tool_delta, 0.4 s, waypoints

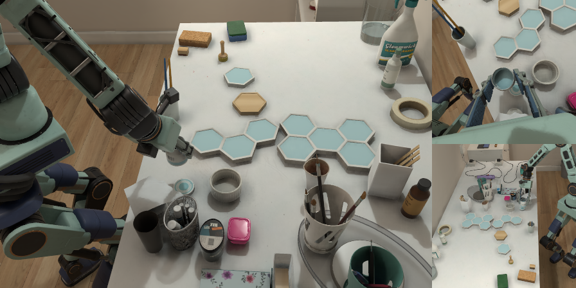R -136 690 637, 17 87 46, 93 1 -36, 52. Camera 800, -4 73 68, 100 6 0

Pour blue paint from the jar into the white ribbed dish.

R469582484499479500493
